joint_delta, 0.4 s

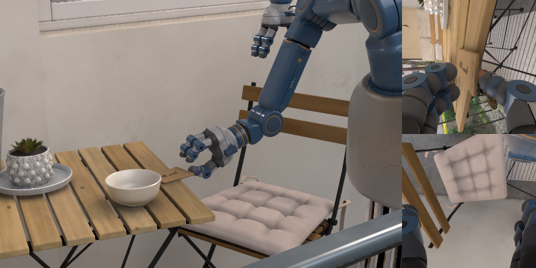R joints -25 52 3 85 -24 55 -47, 495 57 955, 0 0 -100, 0 100 0, 115, tips 0 -72 116, 15 70 117, -15 70 117. L joints -20 99 -44 94 106 -45 7, 428 387 722, 12 94 -33, 12 -34 -93, 24, tips 0 24 116, 15 -23 118, -15 -23 118. Torso joints 182. Camera -843 1237 1261, 79 -54 -29, -57 -82 -2

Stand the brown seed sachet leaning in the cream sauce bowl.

R500500500500500499500500 L606573525281617285300500t500501500i500500500m500500500
